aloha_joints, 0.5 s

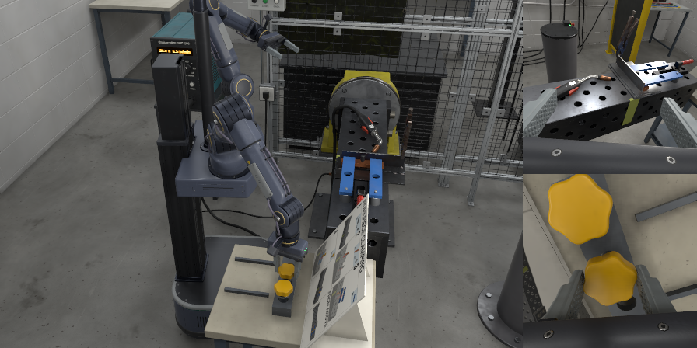R joints 71 32 15 93 -28 41 -107, 276 -593 85, 0 0 -100, -92 39 0, 53. L joints 32 -24 -34 123 48 85 64, 262 337 427, 76 -57 -30, -58 -81 6, 110. Torso joints 521. Base. Camera 277 -1718 1177, -5 83 -55, 100 5 -2
[0.560, -0.419, -0.596, 2.144, 0.846, 1.480, 1.126, 1.00, 1.239, 0.557, 0.264, 1.629, -0.486, 0.720, -1.876, 0.48, 0.521, 0.000, 0.000, 0.000]

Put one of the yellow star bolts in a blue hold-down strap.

[0.560, -0.419, -0.597, 2.144, 0.846, 1.480, 1.125, 1.00, 1.264, 0.405, 0.338, 1.631, -0.429, 0.872, -2.028, 0.39, 0.521, 0.000, 0.000, 0.000]
